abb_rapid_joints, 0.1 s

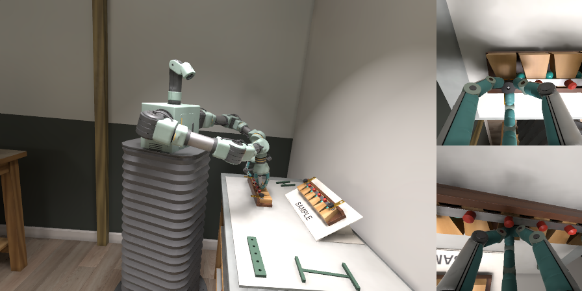R joints 74 -22 -88 59 -142 94 141, 460 258 61, 13 15 -98, -4 99 15, 0, tips 0 -5 145, 4 4 146, -5 3 146. L joints 76 76 -92 116 -128 93 -26, 381 407 69, 0 0 -100, 76 -65 0, 19, tips 0 16 146, 15 -10 146, -16 -8 146. Torso joints 435. Base. Camera 613 -1028 547, -31 93 -21, 94 34 9
T_ROB_R: MoveAbsJ [73.5,-22.4,-88.2,58.5,-142.0,94.5,141.3], vmax, fine, tool0;
T_ROB_R: g_MoveTo 0.0;
T_ROB_R: Set_thumb [0.0,-4.7,144.7];
T_ROB_R: Set_index [4.4,3.9,145.5];
T_ROB_R: Set_middle [-5.5,3.3,146.5];
T_ROB_L: MoveAbsJ [76.5,75.6,-92.1,116.3,-128.0,92.9,-26.3], vmax, fine, tool0;
T_ROB_L: g_MoveTo 18.6;
T_ROB_L: Set_thumb [0.0,16.1,146.0];
T_ROB_L: Set_index [15.3,-10.0,146.1];
T_ROB_L: Set_middle [-15.6,-8.0,145.8];
Set_torso [435.0];
Set_base [0.0,0.0,0.0];

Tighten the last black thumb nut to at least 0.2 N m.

T_ROB_R: MoveAbsJ [72.6,-22.6,-88.6,57.6,-142.2,93.7,141.1], vmax, fine, tool0;
T_ROB_R: g_MoveTo 42.2;
T_ROB_R: Set_thumb [0.0,21.0,126.1];
T_ROB_R: Set_index [-28.4,-17.0,113.7];
T_ROB_R: Set_middle [28.8,-16.3,113.2];
T_ROB_L: MoveAbsJ [77.5,75.8,-93.2,116.5,-127.6,92.6,-40.6], vmax, fine, tool0;
T_ROB_L: g_MoveTo 3.6;
T_ROB_L: Set_thumb [0.0,-2.4,136.2];
T_ROB_L: Set_index [-6.9,3.7,131.3];
T_ROB_L: Set_middle [7.8,4.7,130.8];
